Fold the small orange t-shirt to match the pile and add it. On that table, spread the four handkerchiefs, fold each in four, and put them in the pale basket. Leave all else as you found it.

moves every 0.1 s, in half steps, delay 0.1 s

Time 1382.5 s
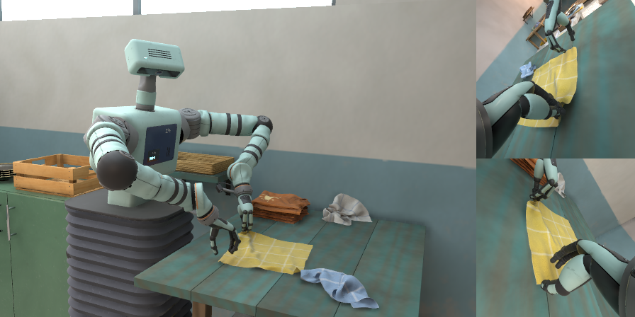C510 R493622564501600501592498540034t512516604i518563606m503562605e432550498 L509622615500600500465500594000t511456603i518462603m503458607e524540697

R505506504
R503508503
R499508502
R497506501
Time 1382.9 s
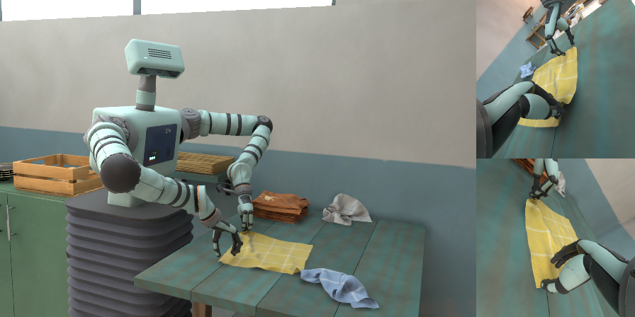C510 R494625565501600501592498540033t512517605i518562605m504562605e433552499 L509622615500600500465500594000t511456603i518462603m503458607e524540697

R498506499
R498508499
R497508501
R499506502
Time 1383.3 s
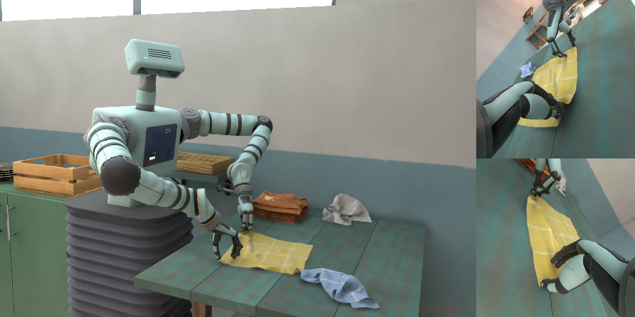C510 R494627565501600501592498540033t512517605i518562605m504562605e433554499 L509622615500600500465500594000t511456603i518462603m503458607e524540697

R499504502e506500502
R497502501e506498502
hold
L497498501
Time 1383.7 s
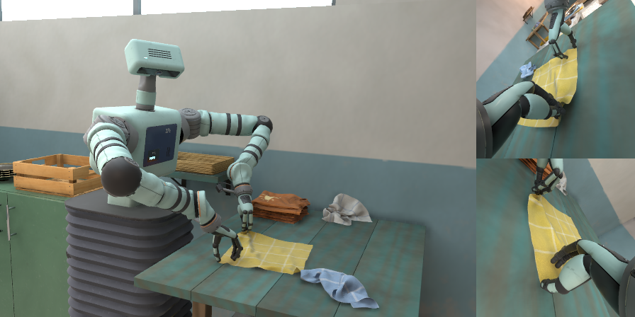C510 R494628565502600501592498540033t512517605i518562605m504562605e433554500 L509622615500600500465500594000t511456603i518462603m503458607e524541697

hold
Rt501499500
R499500502t501505500i500495500m500495500
R501500503
R503500503i500495500m500495500
R503500503t500505500i500495500m500495500
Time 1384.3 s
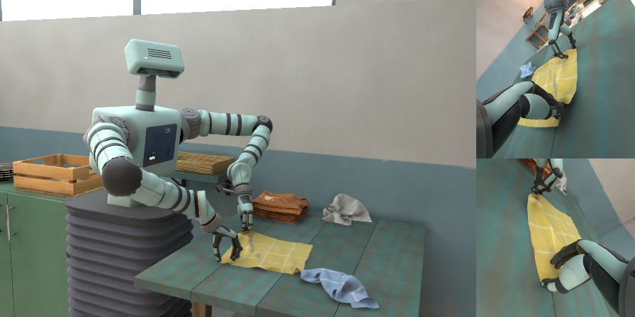C510 R495628565501600501592499540026t513519605i518558605m504558605e434554500 L509622615500600500465500594000t511456603i518462603m503458607e524541697

R503500503t500505500i500495500m500495500
R504500501t500505500i500495500m500495500
R504500501t500505500i500495500m500495500
R503500503t500505500i500495500m500495500
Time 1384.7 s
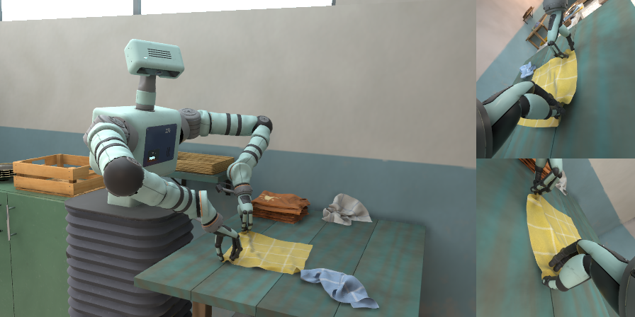C510 R496628565501600501592499540016t513523605i518552605m504552605e435554500 L509622615500600500465500594000t511456603i518462603m503458607e524541697

R503500503t500506500i500495500m500495500
R504500501t500506500i500494500m500495500
R504500501t500506500i500494500m500495500
R503500503t500506500i500494500m500495500
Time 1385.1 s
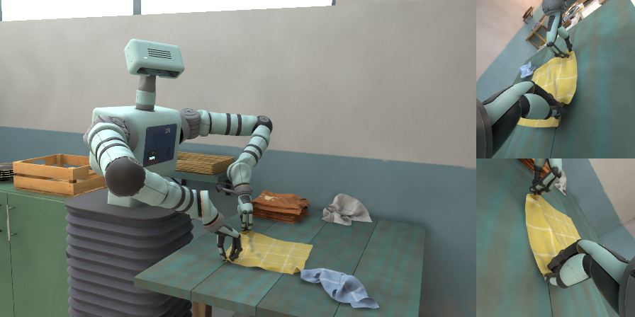C510 R497628566501600501592498540004t512529605i518546606m504546606e436554501 L509622615500600500465500594000t511456603i518462603m503458607e524541697

R503502503t500507499i500493498m500494499
Rt501508499m500494499
Rt501509497i499494498m500498499
Rt503525490i498485493m500493496
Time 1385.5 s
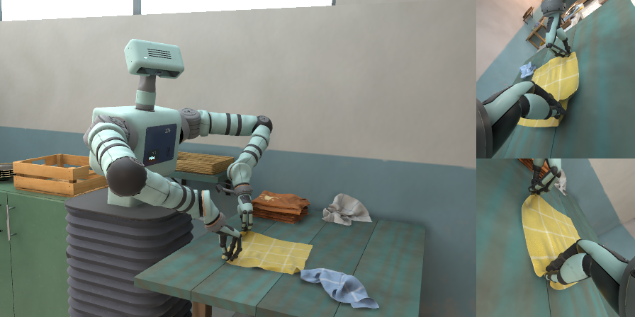C510 R497628566501600501592498540000t511532605i518540605m504541606e436554501 L509622615500600500465500594000t511456603i518462603m503458607e524541697

Rt506538479i496477486m501488492
Rt507541474i496474483m501486491
hold
R498500499i496477485
Rt507535477i496480486
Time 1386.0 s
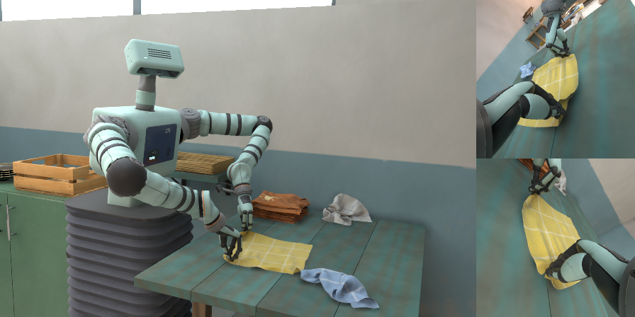C510 R497628566502600501592498540000t511538604i517535603m503543606e436554501 L509622615500600500465500594000t511456603i518462603m503458607e524541697

hold
R497496501
R497492501
R497486501
R497482503
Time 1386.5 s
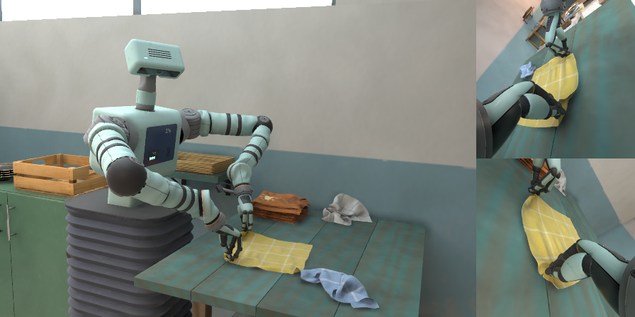C510 R497627566502600501592498540000t511541603i517535603m503544607e436553501 L509622615500600500465500594000t511456603i518462603m503458607e524541697

R497482503497502501500
R497484501
R497482503
R497484501
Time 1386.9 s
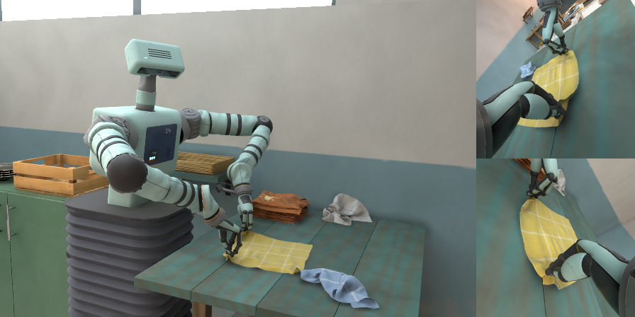C510 R497623566501600500592499539000t511541603i517534602m504544607e436551500 L509622615500600500465500594000t511456603i518462603m503458607e524541697

R497488501501502503500
R497490501
R497494501500500500500
hold
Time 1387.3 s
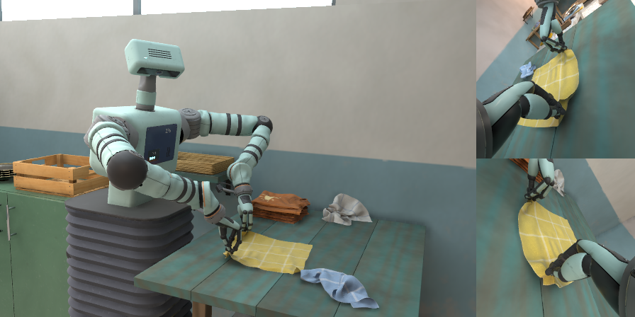C510 R497622566500600500592500539000t511541603i517534602m504544607e436550500 L509622615500600500465500594000t511456603i518462603m503458607e524541697

hold
R498496499t507531479
R496496499t506521487i498490493m501490493
R494494500t503496499i501510502m500508499
R492494499t502476502i502527503m499517498
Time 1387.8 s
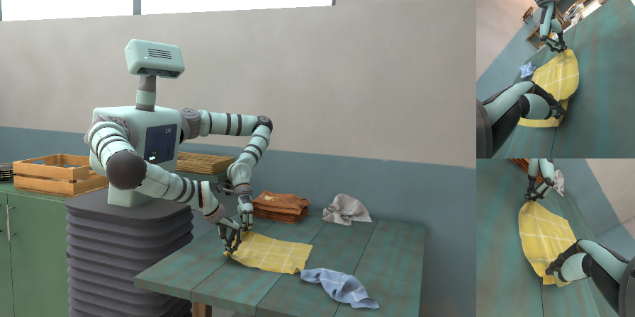C510 R496621566500600500592500539000t511542602i518536603m505547607e436550500 L509622615500600500465500594000t511456603i518462603m503458607e524541697

R493494497t502470503i501525503m498521499
R493494497501498498500t503474503m499515499
R494496498t501488500i499511500m500506500
R494496498
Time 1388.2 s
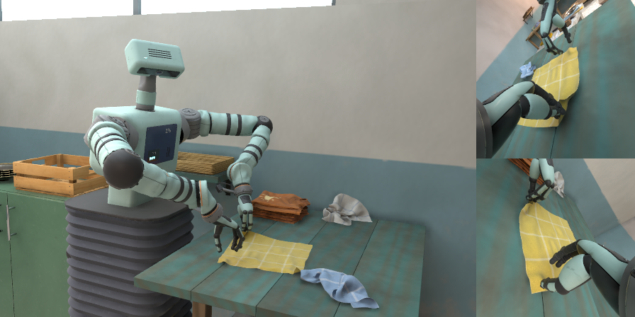C510 R495621565501600500592499539037t513514604i519562606m503566605e434549499 L509622615500600500465500594000t511456603i518462603m503458607e524541697

R494496500t500499500
R494496500
hold
R496498499501498498500
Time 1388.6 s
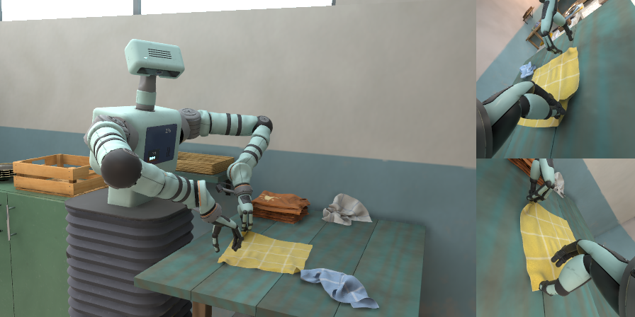C510 R494620565501600500592499539040t513513604i518565605m504566605e433549499 L509622615500600500465500594000t511456603i518462603m503458607e524541697

R496498499
R496498500
hold
R497500501
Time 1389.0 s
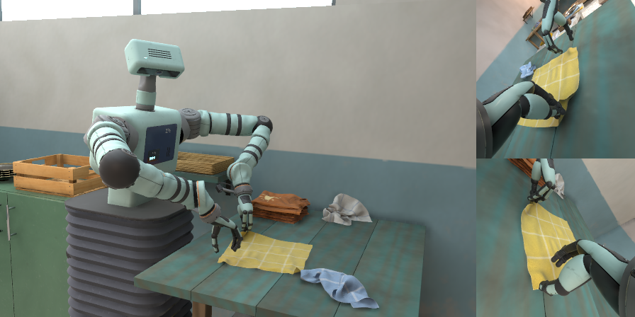C510 R494621565502600501592498540040t513513604i518565605m504566605e433549498 L509622615500600500465500594000t511456603i518462603m503458607e524541697

R500506500
R500510500
R497512501
R497512501
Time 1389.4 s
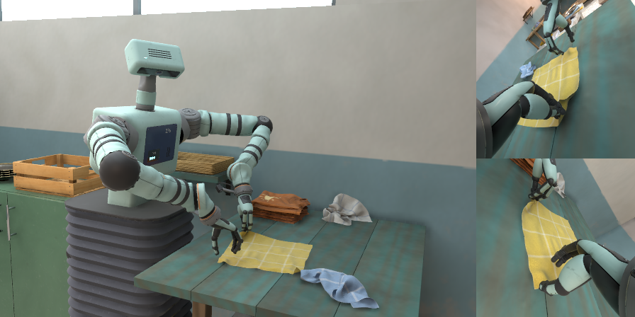C510 R494623565502600501592498540040t513513604i518565605m504566605e433551499 L509622615500600500465500594000t511456603i518462603m503458607e524541697

R497510501
R499508502
R499508502
R497508501
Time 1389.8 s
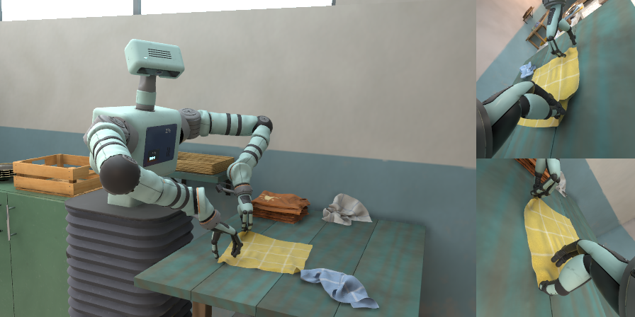C510 R494626565502600501592498540040t513513604i518565605m504566605e433553499 L509622615500600500465500594000t511456603i518462603m503458607e524541697

R497508501
R497506501
R500504500
R500502500
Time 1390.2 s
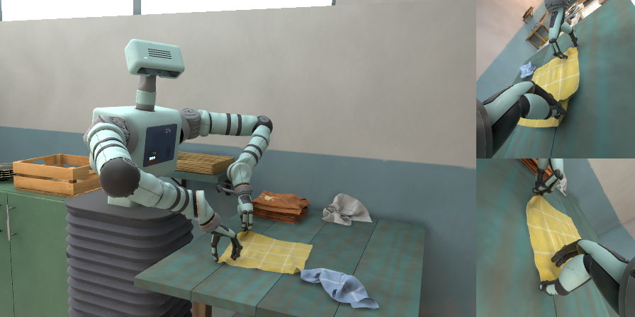C510 R494628565502600501592498540040t513513604i518565605m504566605e433554499 L509622615500600500465500594000t511456603i518462603m503458607e524541697

R497500501
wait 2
R499500502t500503500i500497500m500497500
Rt500505500i500495500m500495500
R501500503i500495500m500495500
Ri500495500m500495500
